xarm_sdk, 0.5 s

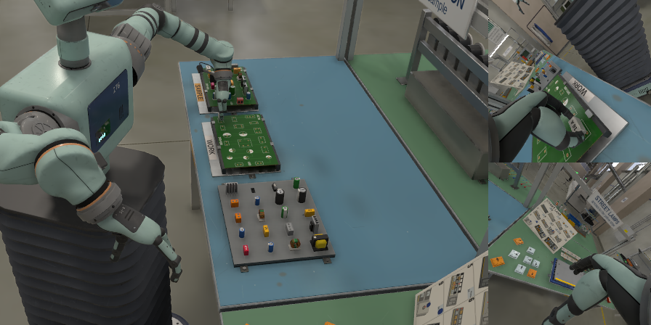R 365 -433 423, 0 0 -100, 100 0 0, 81, tips 13 -10 103, 18 89 104, 3 90 105. L 164 593 46, 0 0 -100, -42 91 0, 14, tips 13 -21 104, 13 -59 105, 5 -37 55. Base. Camera 635 -942 1040, -19 78 -60, 96 27 4
right.set_servo_cartesian([364.7, -433.4, 422.6, 179.9, 0.0, 90.0])
right.set_gripper_position(850)
right.move_thumb(12.6, -10.3, 103.3)
right.move_index(17.8, 89.0, 104.3)
right.move_middle(3.4, 89.6, 105.3)
left.set_servo_cartesian([164.0, 593.3, 46.3, -180.0, -0.1, -155.4])
left.set_gripper_position(147)
left.move_thumb(13.1, -21.1, 104.4)
left.move_index(13.1, -58.7, 105.0)
left.move_middle(5.4, -36.6, 55.1)
base.move(0.0, 0.0, 0.0)

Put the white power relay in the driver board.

right.set_servo_cartesian([364.8, -433.2, 422.8, 180.0, -0.1, 90.0])
left.set_servo_cartesian([165.3, 592.9, 40.3, -180.0, -0.1, -155.5])
left.set_gripper_position(0)
left.move_thumb(12.9, -26.5, 103.3)
left.move_index(13.7, -53.0, 103.9)
left.move_middle(5.4, -36.6, 55.0)
base.move(0.0, -0.2, 0.0)
